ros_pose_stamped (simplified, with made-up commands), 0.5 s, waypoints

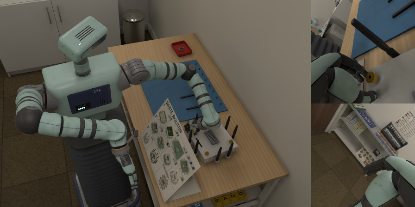R 476 41 349, 0 0 -100, 100 0 0, 81, tips 13 -10 103, 18 89 104, 3 90 105. L 207 489 65, 4 -8 -100, 89 46 0, 28, tips 12 -20 104, 18 -60 106, 3 -60 105. Base. Camera 1029 -122 1405, -61 28 -74, 40 92 2
right_pose: {position: {x: 0.4765, y: 0.0409, z: 0.3486}, orientation: {x: 0.707, y: 0.707, z: 0.001, w: 0.000}}
right_gripper: {position: 0.0806}
right_thumb: {thumb_x: 0.0126, thumb_y: -0.0103, thumb_z: 0.1033}
right_index: {index_x: 0.0178, index_y: 0.0890, index_z: 0.1043}
right_middle: {middle_x: 0.0034, middle_y: 0.0896, middle_z: 0.1053}
left_pose: {position: {x: 0.2067, y: 0.4888, z: 0.0654}, orientation: {x: 0.520, y: 0.853, z: -0.024, w: 0.037}}
left_gripper: {position: 0.0278}
left_thumb: {thumb_x: 0.0122, thumb_y: -0.0198, thumb_z: 0.1041}
left_index: {index_x: 0.0182, index_y: -0.0603, index_z: 0.1055}
left_middle: {middle_x: 0.0033, middle_y: -0.0603, middle_z: 0.1049}
base: {forward: 0.0000, left: 0.0000, turn_left: 0.000}

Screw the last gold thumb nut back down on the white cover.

right_pose: {position: {x: 0.4763, y: 0.0410, z: 0.3486}, orientation: {x: 0.707, y: 0.707, z: 0.000, w: 0.000}}
left_pose: {position: {x: 0.2004, y: 0.5222, z: 0.0646}, orientation: {x: 0.521, y: 0.853, z: -0.023, w: 0.037}}
left_gripper: {position: 0.0293}
left_thumb: {thumb_x: 0.0123, thumb_y: -0.0188, thumb_z: 0.1042}
left_index: {index_x: 0.0181, index_y: -0.0604, index_z: 0.1055}
left_middle: {middle_x: 0.0033, middle_y: -0.0598, middle_z: 0.1048}
base: {forward: 0.0002, left: 0.0000, turn_left: 0.000}
